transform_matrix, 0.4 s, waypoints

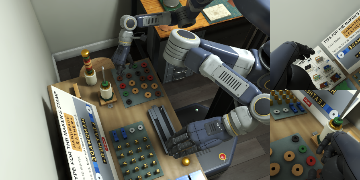R 422 -218 908, -15 27 -95, 84 54 2, 21, tips 17 22 106, 17 72 108, 6 43 74, -10 40 66, -21 39 59. L 420 320 1261, 25 -4 -97, -95 16 -26, 96, tips 15 12 123, 21 -106 124, 4 -106 125, -13 -107 122, -28 -104 102. Base. Camera 669 549 2022, -19 -50 -85, -94 35 0
right matrix: -0.521 0.839 -0.154 0.422 0.795 0.543 0.270 -0.218 0.311 0.019 -0.950 0.908; gripper: 0.021; thumb: 0.017 0.022 0.106; index: 0.017 0.072 0.108; middle: 0.006 0.043 0.074; ring: -0.010 0.040 0.066; little: -0.021 0.039 0.059
left matrix: -0.170 -0.953 0.252 0.420 -0.985 0.164 -0.044 0.320 0.001 -0.256 -0.967 1.261; gripper: 0.096; thumb: 0.015 0.012 0.123; index: 0.021 -0.106 0.124; middle: 0.004 -0.106 0.125; ring: -0.013 -0.107 0.122; little: -0.028 -0.104 0.102
base: 0.000 0.000 0.000

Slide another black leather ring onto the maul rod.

right matrix: -0.832 0.501 -0.239 0.354 0.481 0.866 0.139 -0.243 0.276 0.000 -0.961 0.840; ring: -0.010 0.041 0.065; little: -0.021 0.040 0.059
left matrix: -0.170 -0.953 0.252 0.420 -0.985 0.164 -0.044 0.320 0.000 -0.256 -0.967 1.261
